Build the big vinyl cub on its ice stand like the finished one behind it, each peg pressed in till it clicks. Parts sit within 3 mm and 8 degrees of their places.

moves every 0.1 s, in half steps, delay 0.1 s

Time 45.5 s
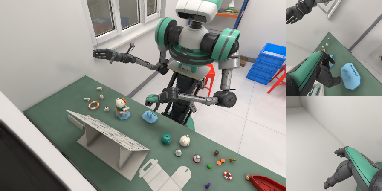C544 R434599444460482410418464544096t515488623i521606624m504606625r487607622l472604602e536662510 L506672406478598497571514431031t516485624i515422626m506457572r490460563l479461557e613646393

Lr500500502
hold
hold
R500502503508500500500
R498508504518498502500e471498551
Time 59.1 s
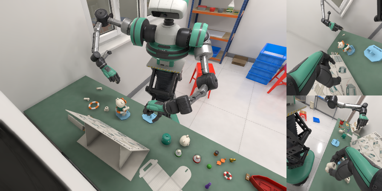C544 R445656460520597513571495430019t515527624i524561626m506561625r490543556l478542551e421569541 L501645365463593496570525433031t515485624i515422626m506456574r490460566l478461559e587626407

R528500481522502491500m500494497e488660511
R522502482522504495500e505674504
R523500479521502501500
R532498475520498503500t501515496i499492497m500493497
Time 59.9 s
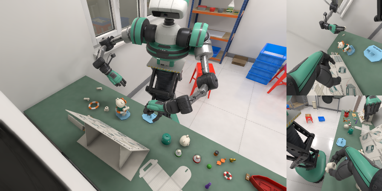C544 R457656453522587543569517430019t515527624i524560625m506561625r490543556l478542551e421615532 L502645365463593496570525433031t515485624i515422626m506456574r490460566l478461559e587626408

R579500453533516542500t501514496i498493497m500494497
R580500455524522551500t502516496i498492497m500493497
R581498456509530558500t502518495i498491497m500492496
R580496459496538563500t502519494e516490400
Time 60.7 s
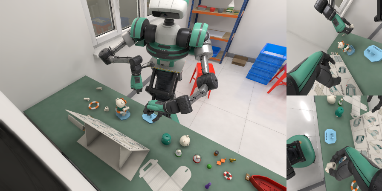C544 R486656436486587548504549413018t515527624i523561625m507561625r490543556l478542551e428622490 L502645365463593496570525433031t515485624i515422626m506456574r490460566l478461559e587626408

R571504459431550531500e539458410
R563516448435546522500e558490416
R552532422454542512500e574516429
R541548400473536505500e579528439
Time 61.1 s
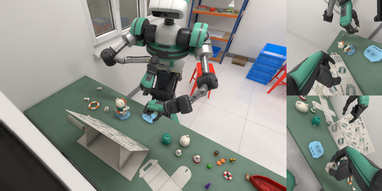C544 R500658425477596513467505406018t515527624i523561625m506561625r490543556l478542551e436615472 L502645365463593496570525433031t515485624i515422626m506456574r490460566l478461559e587626408

R532560391489532501500e579526448
R524566402496526500500
R515566429499520498500
R509562460499512498500
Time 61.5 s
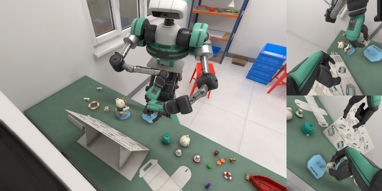C544 R506670404478597510448497415018t515527624i523561625m506561625r490543556l478542551e452620461 L502645365463593496570525433031t515485624i515422626m506456574r490460566l478461559e587626407

R503548485
R498530496
R498514501t501517495i499490497m500492497
R498506501t501512497i499493498m500494498
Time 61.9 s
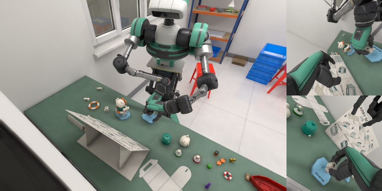C544 R507678401479597511445497416018t515527624i523561625m506561625r490543556l478542551e457624460 L502645365463593496570525433031t515485624i515422626m506456574r490460566l478461559e587626407

R500502500
L500500500
hold
hold
hold
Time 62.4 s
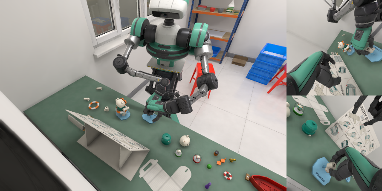C544 R507679401479597511445498416019t515527624i523561625m506561625r490543556l478542551e457624461 L501645365463593496570525433031t515485624i515422626m506456574r490460566l478461559e587626407

R498500501
R496500500499496498500
R493500499498494496500
R495504498
R497508499
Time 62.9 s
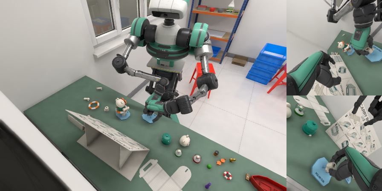C544 R506679401480597510447498415019t515527624i523561625m506561625r490543556l478542551e456624461 L502645365463593496570525433031t515485624i515422626m506456574r490460566l478461559e587626407

R501512502
R501512502
R500512500
R500512500
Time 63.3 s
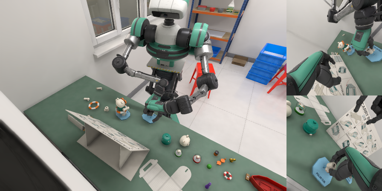C544 R506681401480598510447498415019t515527624i523561625m506561625r490543556l478542551e455625462 L502645365463593496570525433031t515485624i515422626m506456574r490460566l478461559e587626407

R500512500
R501512502
R501512502
R500512500e502498499
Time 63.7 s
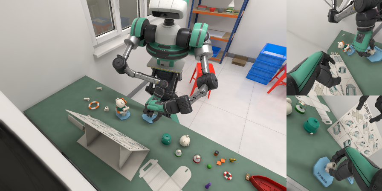C544 R506684401480598510447498415019t515527624i523561625m506561625r490543556l478542551e456626462 L501645365463593496570525433031t515485624i515422626m506456574r490460566l478461559e587626407

R500512500
R500510500
R501512502
R500512500
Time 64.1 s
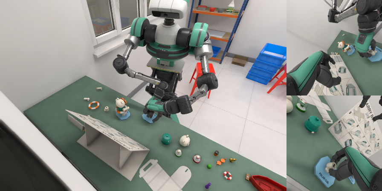C544 R506686401480598510447498415019t515527624i523561625m506561625r490543556l478542551e456626462 L502645365463593496570525433031t515485624i515422626m506456574r490460566l478461559e587626408

R500512500
R500512500
R500510500
R500508500
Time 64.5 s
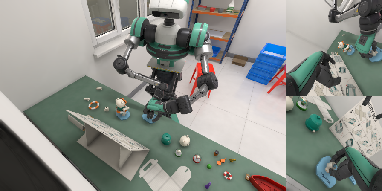C544 R506689401480598510447498415019t515527624i523561625m506561625r490543556l478542551e457627463 L501645365463593496570525433031t515485624i515422626m506456574r490460566l478461559e587626408

hold
hold
Rt501511498i499494498m500495498
Rt500504499i500498499m500498499
Rt500499500i500501500m500501500
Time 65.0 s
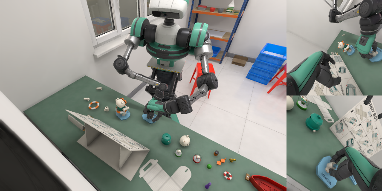C544 R506689401480598510447498415019t515527624i523561625m506561625r490543556l478542551e457627463 L501645365463593496570525433031t515485624i515422626m506456574r490460566l478461559e587626408

Rt500499500
Rt500498500i500502500m500502500
Rt500498500i500503500m500502500
Rt500495500i500506500m500506500r500499501l500500501
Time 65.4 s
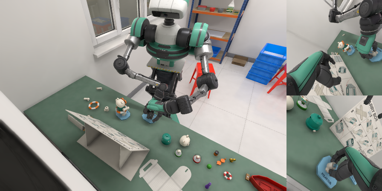C544 R506689401480598510447498415023t515525624i524563625m506563625r490543556l478542551e457627463 L501645365463593496570525433031t515485624i515422626m506456574r490460566l478461559e587626408

Ri500509500m500508500r500498503l500498504
Rt500498500i500507500m500507500r500497505l500499503
Rr500498506l500499504
R500498500r500500504
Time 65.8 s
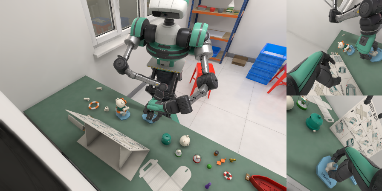C544 R506690401480598510447498415035t514521624i524571625m506571625r490541560l478541554e457627463 L501645365463593496570525433031t515485624i515422626m506456574r490460566l478461559e587626408

R500490500r500500504l501498504
R500482500r500500502
R500466500r500500502l501499503
R500454500r500500502
